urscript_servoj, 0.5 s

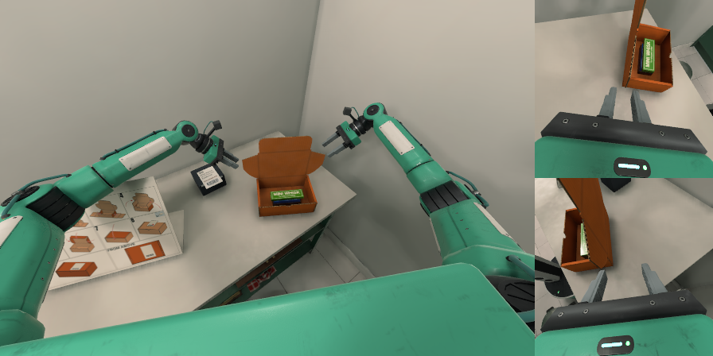R joints 52 45 -36 65 100 -91 -78, 690 -362 175, 3 70 -71, 100 -5 -1, 62. L joints 70 31 -76 80 109 -61 -56, 665 37 175, -5 -70 -71, -100 6 1, 26. Torso joints 745. Base. Head -9 49. Camera 134 -13 673, 65 -10 -75, -15 -99 0
servoj([0.9113, 0.7805, -0.6369, 1.1365, 1.7427, -1.5909, -1.3527]) # right
rq_move(112) # right
servoj([1.2266, 0.5462, -1.3331, 1.3987, 1.9025, -1.0684, -0.9815]) # left
rq_move(195) # left
set_torso([0.745])
set_base([0.000, 0.000, 0.0000])
set_head([-0.1516, 0.8484])

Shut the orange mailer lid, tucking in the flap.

servoj([0.8919, 0.7721, -0.6367, 1.2178, 1.7325, -1.5556, -1.2882]) # right
servoj([1.2526, 0.3828, -1.3832, 1.3615, 1.8331, -0.9936, -0.8542]) # left
rq_move(219) # left
set_base([0.000, 0.000, -0.0004])
